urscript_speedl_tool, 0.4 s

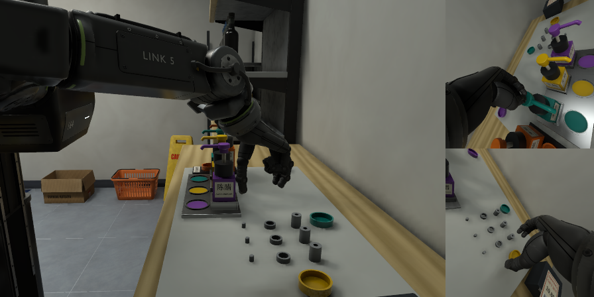R 66 182 500, 0 100 0, 88 0 48, 59, tips 13 3 104, 20 75 105, 5 75 105, -8 33 55, -17 32 50. L -4 162 955, 0 100 0, -84 1 54, 0, tips 13 -37 102, 19 -45 104, 5 -45 104, -8 -34 50, -18 -34 46. Base. Camera 1217, 0 24 97, 100 0 0

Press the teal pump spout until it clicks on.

speedl(in_tool([0.000, 0.000, 0.000, 0.00, 0.00, 0.00]), a=5) # right
rq_move(66) # right
set_thumb([0.000, 0.000, 0.000]) # right
set_index([0.000, 0.000, 0.000]) # right
set_middle([0.000, 0.000, 0.000]) # right
set_ring([0.000, 0.000, 0.000]) # right
set_little([0.000, 0.000, 0.000]) # right
speedl(in_tool([-0.002, 0.000, -0.011, 0.00, 0.00, 0.00]), a=5) # left
rq_move(246) # left
set_thumb([0.000, 0.004, 0.001]) # left
set_index([0.000, -0.004, 0.002]) # left
set_middle([0.000, -0.002, 0.001]) # left
set_ring([0.000, 0.000, 0.006]) # left
set_little([-0.001, 0.003, 0.003]) # left
set_base([0.000, 0.000, 0.000])
